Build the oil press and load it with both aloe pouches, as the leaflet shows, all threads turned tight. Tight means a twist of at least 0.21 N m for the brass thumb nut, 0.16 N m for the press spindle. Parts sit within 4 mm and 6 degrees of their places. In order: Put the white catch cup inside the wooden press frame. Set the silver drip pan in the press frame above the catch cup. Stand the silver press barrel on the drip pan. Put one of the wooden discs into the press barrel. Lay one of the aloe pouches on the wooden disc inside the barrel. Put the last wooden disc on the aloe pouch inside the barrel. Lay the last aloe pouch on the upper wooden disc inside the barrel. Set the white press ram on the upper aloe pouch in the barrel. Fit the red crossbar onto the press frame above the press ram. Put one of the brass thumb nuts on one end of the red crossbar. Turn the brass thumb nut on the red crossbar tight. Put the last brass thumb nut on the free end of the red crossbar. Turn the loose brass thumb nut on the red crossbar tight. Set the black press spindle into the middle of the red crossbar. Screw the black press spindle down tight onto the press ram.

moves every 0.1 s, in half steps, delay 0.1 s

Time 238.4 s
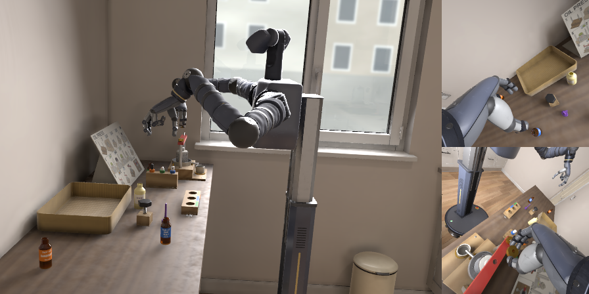C512 R455597825499600499518499402022t515528624i524564626m506564625r490543556l478542551e524546846 L450573637500600500600500501073t515497625i524409626m507409625r490460566l478461560e519558578

R505516593504492499500
R505532574501494499500
R501540541
R500536514
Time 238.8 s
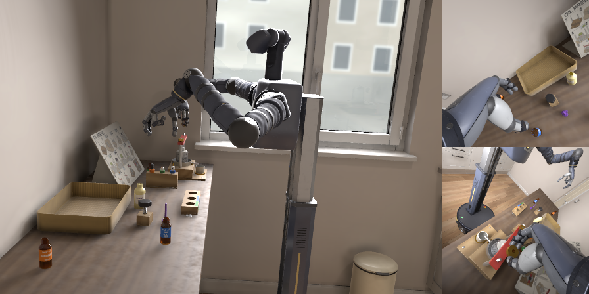C512 R457601844500600499524499403022t515528624i524564626m506564625r490543556l478542551e520547844 L450573637500600500600500501073t515497625i524409626m507409625r490460566l478461560e519558578

R499522501503500500500t501513496i499491497m499496498
Rt501511497i499492498m499497499
hold
Ri499493498
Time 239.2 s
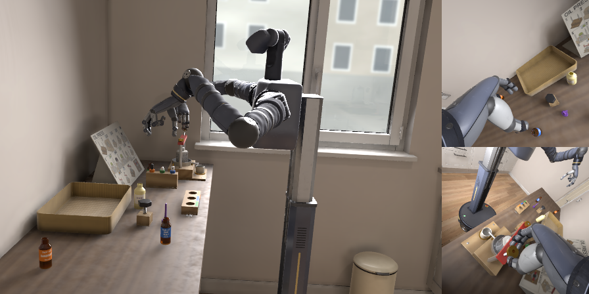C512 R456605844500600500524500403022t515527624i524564626m506564625r490543556l478542551e520548844 L450573637500600500600500501073t515497625i524409626m507409625r490460566l478461560e519558578

R500502500
R500508500501500499500
R501516499
R501520499501500499500
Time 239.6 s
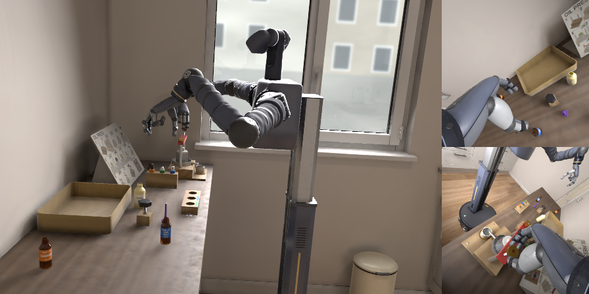C512 R456607844500600501524501403022t515527624i524564626m506564625r490543556l478542551e520549844 L450573637500600500600500501073t515497625i524409626m507409625r490460566l478461559e519558578

R501520501
R500518500
R500516500
R500510500
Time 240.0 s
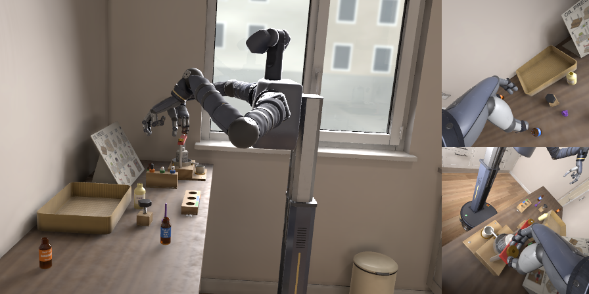C512 R457611844501600501524501403022t515527624i524564626m506564625r490543556l478542551e519550844 L450573637500600500600500501073t515497625i524409626m507409625r490460566l478461559e519558578

hold
Ri499492498
Rt502513497i498491498m500496499
R500502500500504500500t503516495i498490497m500495498
R500502500500530500500t504525491i497485495m500491496l500500501e524496510
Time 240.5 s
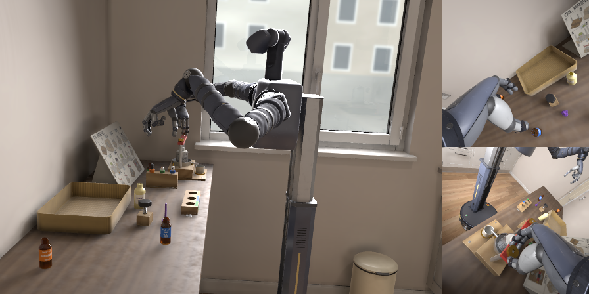C512 R457612844501600501524501403022t515527624i524564626m506564625r490543556l478542551e519550844 L450573637500600500600500501073t515497625i524409626m507409625r490460566l478461560e519558578

R500502500500558500500t504529489i497483494m500489495
R501500499500584500500t504530489i497482494m500488496
R503500500501600501500m500489496
R503502500500608503500l501500500
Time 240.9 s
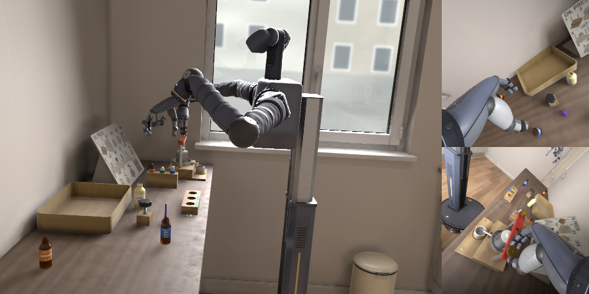C512 R457612844502600501475501403020t514528624i524563626m506563624r490543556l478542551e535549848 L450573637500600500600500501073t515497625i524409626m507409625r490460566l478461559e519558578

R501502501500608503500
R500502500499598501500e586506502
R500502500499588501500
R501502501500582500500t507530488e555506496 Le499504501
